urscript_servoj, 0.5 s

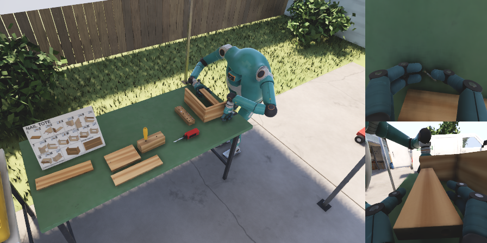R joints 21 51 -24 110 137 -52 -5, 359 -84 68, 3 100 -1, 100 -3 0, 82, tips 0 -50 146, 12 49 147, -12 49 146. L joints 62 70 -52 129 72 -88 -105, 371 225 9, 0 0 -100, 100 8 0, 16, tips 0 17 129, 12 -16 130, -12 -16 130. Torso joints 423. Base. Camera 1525 1253 1359, -42 -60 -68, -84 53 5
servoj([0.3750, 0.8907, -0.4157, 1.9168, 2.3970, -0.9046, -0.0942]) # right
rq_move(89) # right
set_thumb([0.000, -0.050, 0.146]) # right
set_index([0.012, 0.049, 0.147]) # right
set_middle([-0.012, 0.049, 0.146]) # right
servoj([1.0885, 1.2298, -0.9119, 2.2581, 1.2621, -1.5391, -1.8259]) # left
rq_move(222) # left
set_thumb([0.000, 0.017, 0.129]) # left
set_index([0.012, -0.016, 0.130]) # left
set_middle([-0.012, -0.016, 0.130]) # left
set_torso([0.423])
set_base([0.000, 0.000, 0.0000])

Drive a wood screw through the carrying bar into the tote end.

set_index([0.012, 0.050, 0.147]) # right
set_middle([-0.012, 0.049, 0.147]) # right
servoj([1.0775, 1.2238, -0.9215, 2.2503, 1.2439, -1.5282, -1.8290]) # left
set_thumb([0.000, 0.018, 0.129]) # left
set_middle([-0.012, -0.016, 0.131]) # left
